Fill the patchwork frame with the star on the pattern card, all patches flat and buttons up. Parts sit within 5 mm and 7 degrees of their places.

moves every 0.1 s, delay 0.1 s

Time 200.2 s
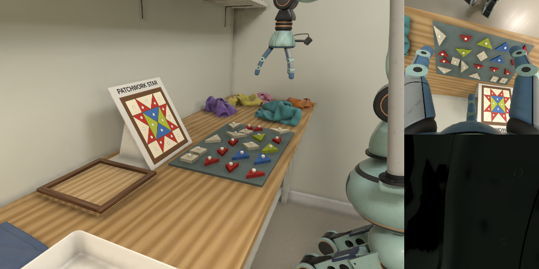C519 R574531522500600500429500429142t500418647i571541647m429541647e645453474

hold
R500498500
R500491500e500492500
R500483500e500483500
R499476501e500478500
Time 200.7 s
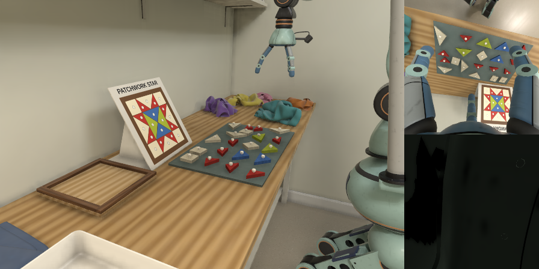C519 R574528521499600500429500429142t500418647i571541647m429541647e645452474

R499474501e500478499
R499475501e500478499
R500476500e500477499
R500478500500500500500e500477499
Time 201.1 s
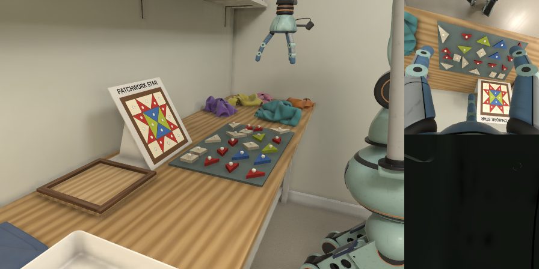C519 R573516522499600500429499429142t500418647i571541647m429541647e645443474

R500480500e500477499
R500481500e500477500
R500485500e499477500
R500490500e498478501
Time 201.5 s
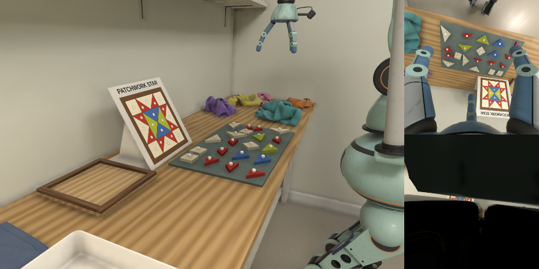C519 R573508522499600500429499429142t500418647i571541647m429541647e645433473

R501498500
hold
hold
hold
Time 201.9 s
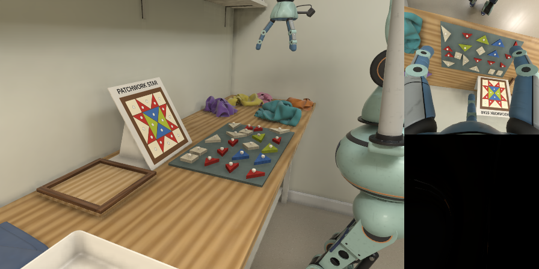C519 R573507522500600499429499429142t500418647i571541647m429541647e644427474

hold
hold
B501503501
R500500499 B501506504
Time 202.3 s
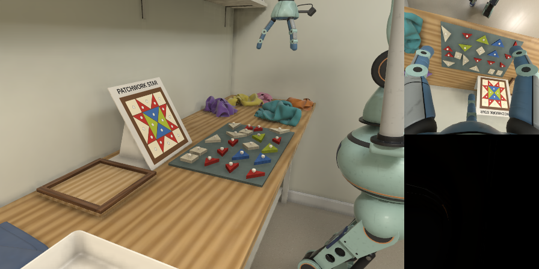C519 R573506522499600500429499429142t500418647i571541647m429541647e645427473

B502510506
B503514508
B503518510
B503522512
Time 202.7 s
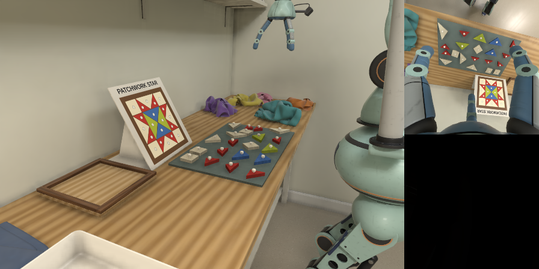C519 R569507517499600500431499428142t500418647i571541647m429541647e641427471

B504525513
B505527515
B505530517
B506533518
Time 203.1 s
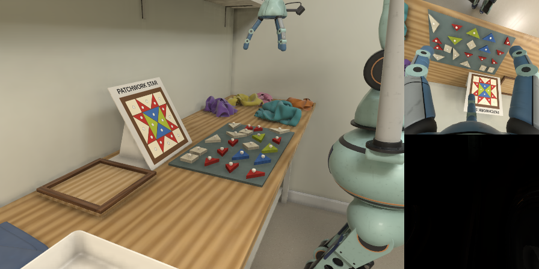C519 R558507507499600500434499425142t500418647i571541647m429541647e633427465

B506535519
B506537521
B506537521
B506538521
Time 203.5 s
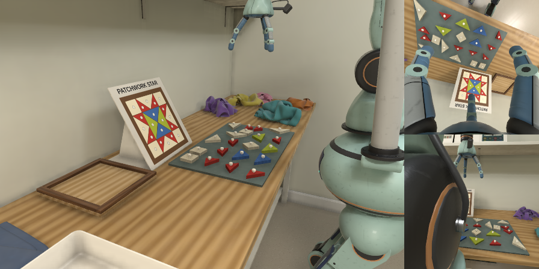C519 R543507493499600500438499421142t500418647i571541647m429541647e621427455

B506539521
B506539521
B506538521
B506537521
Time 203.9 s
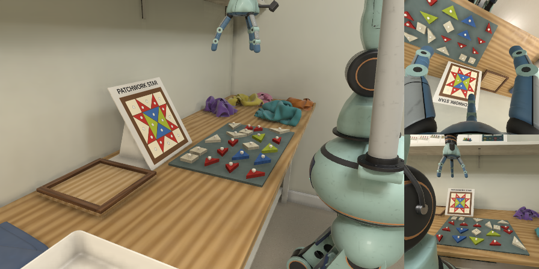C519 R528507476499600500444499417142t500418647i571541647m429541647e609427443

B506535520
B506535520
B506533518
B505531517
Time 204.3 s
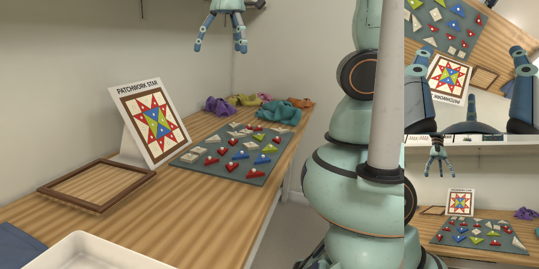C519 R516507459499600500449499414142t500418647i571541647m429541647e598427432

B505528515
B504524513
B504521512
B503518510
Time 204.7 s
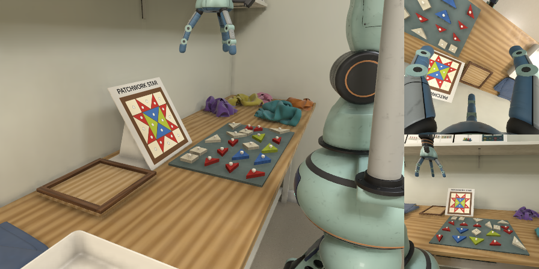C519 R507507447499600500453500412142t500418647i571541647m429541647e589427422

B502515508
B502511506
B501507504
hold
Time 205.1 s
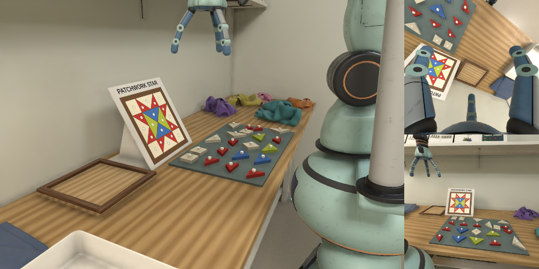C519 R503506440499600500455500411142t500418647i571541647m429541647e585427417

hold
hold
hold
hold
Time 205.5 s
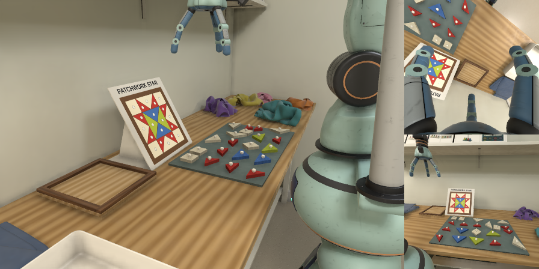C519 R503506440499600500455499411142t500418647i571541647m429541647e585427416

R502502503500501500500t500504500i496498500m504498500
R505504508500502499500t500512500i490494500m510494500
R509508515500505499500i490494500m510494500
R513513521501507500500t500510499i491495499m509495499
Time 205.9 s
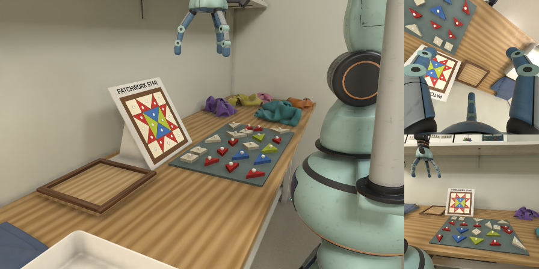C519 R504508442500600499453500412131t500426647i564537647m436537647e585427416

R518517527501509500500t500506500i491495500m509495500
R520519531500510500500t500505500i490495500m510495500
R520520533500510500500t500505500i490494500m510494500
R520520532501510500500t500507500i490494500m510494500
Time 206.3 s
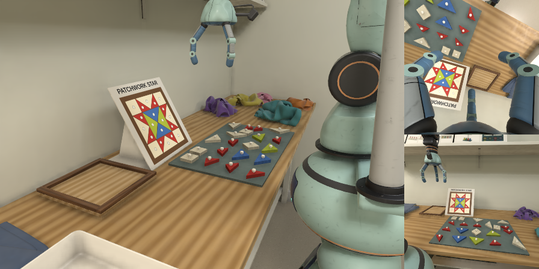C519 R512515454500600499441499419108t500435647i552531647m448531647e585427415

R520521532501510499500t500508500i490494500m510494500
R520522532501510499500t500508500i490494500m510494500
R520523532501511500500t500508500i490494500m510494500
R519523531501511500500t500508500i490494500m510494500
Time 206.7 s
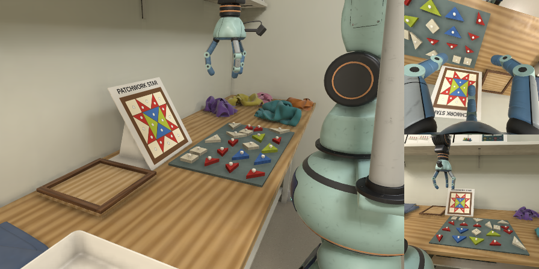C519 R521525468500600500429500429084t500444647i541524647m459523647e582428416

R519524530501510499500t500509500i489494500m511494500
R519525531501510499500t500511500i489494500m511494500
R518526530501511500500t500512500i489494500m511494500
R518527530501511500500t500512500i489494500m511494500
